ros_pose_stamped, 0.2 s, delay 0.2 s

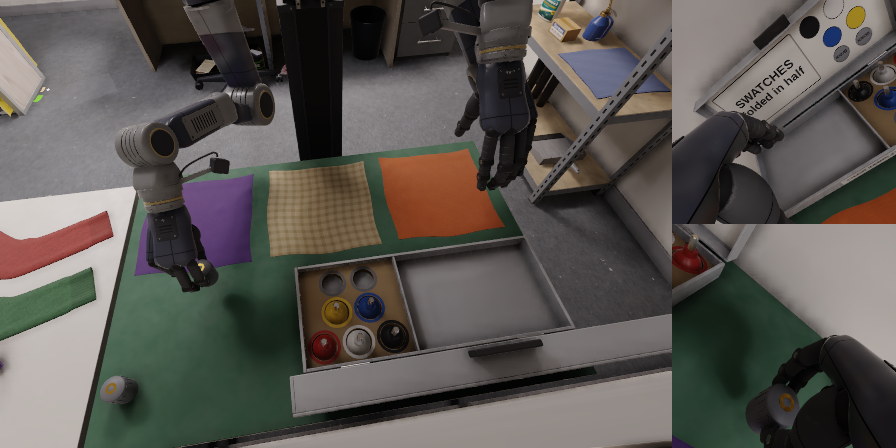R 513 -278 82, 9 1 -100, 99 6 9, 34, tips 15 21 124, 24 70 125, 6 69 125, -10 41 57, -21 41 52. L 458 211 254, 0 0 -100, -100 0 0, 96, tips 15 12 123, 21 -106 124, 4 -106 125, -13 -107 122, -28 -104 102. Base. Camera 798 -57 638, -53 7 -84, 14 99 -1
right_pose: {position: {x: 0.5134, y: -0.2776, z: 0.0822}, orientation: {x: 0.685, y: 0.727, z: 0.032, w: 0.029}}
right_gripper: {position: 0.0335}
right_thumb: {thumb_x: 0.0151, thumb_y: 0.0212, thumb_z: 0.1244}
right_index: {index_x: 0.0236, index_y: 0.0701, index_z: 0.1254}
right_middle: {middle_x: 0.0060, middle_y: 0.0693, middle_z: 0.1253}
right_ring: {ring_x: -0.0101, ring_y: 0.0413, ring_z: 0.0569}
right_little: {little_x: -0.0214, little_y: 0.0408, little_z: 0.0515}
left_pose: {position: {x: 0.4584, y: 0.2107, z: 0.2538}, orientation: {x: 0.707, y: -0.707, z: 0.000, w: 0.001}}
left_gripper: {position: 0.0960}
left_thumb: {thumb_x: 0.0151, thumb_y: 0.0120, thumb_z: 0.1231}
left_index: {index_x: 0.0211, index_y: -0.1057, index_z: 0.1242}
left_middle: {middle_x: 0.0040, middle_y: -0.1062, middle_z: 0.1253}
left_ring: {ring_x: -0.0125, ring_y: -0.1069, ring_z: 0.1215}
left_little: {little_x: -0.0281, little_y: -0.1044, little_z: 0.1022}
base: {forward: 0.0000, left: 0.0000, turn_left: 0.000}

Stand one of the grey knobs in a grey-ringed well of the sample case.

right_pose: {position: {x: 0.5217, y: -0.2178, z: 0.1011}, orientation: {x: 0.636, y: 0.770, z: 0.033, w: 0.027}}
right_gripper: {position: 0.0186}
right_thumb: {thumb_x: 0.0151, thumb_y: 0.0322, thumb_z: 0.1224}
right_index: {index_x: 0.0227, index_y: 0.0643, index_z: 0.1243}
right_middle: {middle_x: 0.0060, middle_y: 0.0645, middle_z: 0.1241}
right_ring: {ring_x: -0.0102, ring_y: 0.0437, ring_z: 0.0555}
right_little: {little_x: -0.0210, little_y: 0.0408, little_z: 0.0514}
left_pose: {position: {x: 0.4583, y: 0.2109, z: 0.2538}, orientation: {x: 0.707, y: -0.707, z: 0.000, w: 0.001}}
base: {forward: -0.0002, left: 0.0000, turn_left: 0.000}
